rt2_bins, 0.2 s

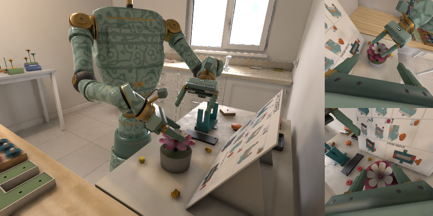R 611 -38 980, 29 75 -59, 93 -36 0, 70. L 561 49 1040, 40 -71 -58, -87 -49 0, 110. Base. Camera 1053 -338 1281, -82 44 -38, 46 89 2

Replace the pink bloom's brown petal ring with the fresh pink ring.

0 128 128 128 128 128 128 71 128 128 128 128 128 128 0 128 128 128
